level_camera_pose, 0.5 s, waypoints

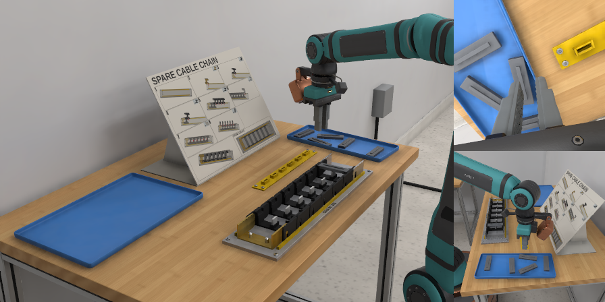R 262 586 1654, 0 100 -1, -76 -1 -65, 16. Camera 1504, -1 37 93, 100 2 0
R565646663500600499424499435016

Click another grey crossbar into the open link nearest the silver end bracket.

R566657669500600500422500437016
